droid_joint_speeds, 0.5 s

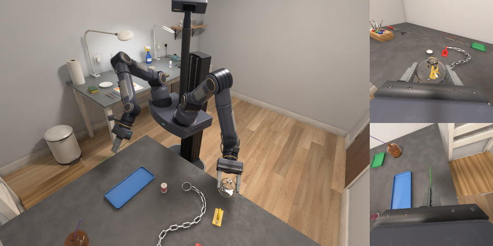R joints -25 64 26 85 80 -42 104, 553 187 109, 64 26 -72, 18 -97 -19, 2. L joints 62 27 -28 115 130 64 24, 253 682 112, 72 61 -35, 65 -76 0, 69. Torso joints 493. Base. Camera 713 896 774, -53 -61 -59, -78 62 6

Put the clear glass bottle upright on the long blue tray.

[-0.04, -0.08, 0.32, -0.35, 0.79, -0.42, -0.16, 1.00, -0.18, -0.15, 0.07, 0.34, -0.32, 0.12, -0.26, 0.46, 0.000, 0.000, 0.000, 0.000]
